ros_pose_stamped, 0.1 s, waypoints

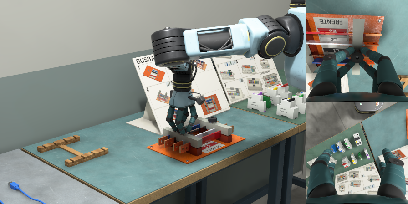R 519 -178 1139, 0 0 -100, 0 100 0, 112, tips 19 -66 131, 19 66 131, -19 66 131, -19 -66 131. L 347 366 929, 0 0 -100, -43 90 0, 13, tips 18 15 131, 19 -13 131, -19 -12 131, -19 13 131. Base. Camera -1103 994 1511, 90 -32 -30, -34 -94 0
right_pose: {position: {x: 0.5191, y: -0.1784, z: 1.1391}, orientation: {x: 0.000, y: -1.000, z: 0.001, w: 0.001}}
right_gripper: {position: 0.1117}
right_thumb: {thumb_x: 0.0186, thumb_y: -0.0659, thumb_z: 0.1312}
right_index: {index_x: 0.0186, index_y: 0.0657, index_z: 0.1312}
right_middle: {middle_x: -0.0186, middle_y: 0.0657, middle_z: 0.1312}
right_ring: {ring_x: -0.0186, ring_y: -0.0657, ring_z: 0.1312}
left_pose: {position: {x: 0.3470, y: 0.3665, z: 0.9286}, orientation: {x: 0.221, y: -0.975, z: 0.001, w: 0.002}}
left_gripper: {position: 0.0127}
left_thumb: {thumb_x: 0.0184, thumb_y: 0.0154, thumb_z: 0.1314}
left_index: {index_x: 0.0186, index_y: -0.0135, index_z: 0.1310}
left_middle: {middle_x: -0.0186, middle_y: -0.0120, middle_z: 0.1307}
left_ring: {ring_x: -0.0186, ring_y: 0.0126, ring_z: 0.1307}
base: {forward: 0.0000, left: 0.0000, turn_left: 0.000}

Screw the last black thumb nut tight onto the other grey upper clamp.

right_pose: {position: {x: 0.5191, y: -0.1782, z: 1.1391}, orientation: {x: 0.000, y: -1.000, z: 0.000, w: 0.000}}
left_pose: {position: {x: 0.3468, y: 0.3670, z: 0.9280}, orientation: {x: 0.221, y: -0.975, z: 0.001, w: 0.001}}
left_gripper: {position: 0.0000}
left_thumb: {thumb_x: 0.0184, thumb_y: -0.0011, thumb_z: 0.1243}
left_index: {index_x: 0.0186, index_y: 0.0076, index_z: 0.1203}
left_middle: {middle_x: -0.0186, middle_y: 0.0086, middle_z: 0.1200}
left_ring: {ring_x: -0.0186, ring_y: -0.0080, ring_z: 0.1200}
base: {forward: 0.0001, left: 0.0004, turn_left: 0.000}
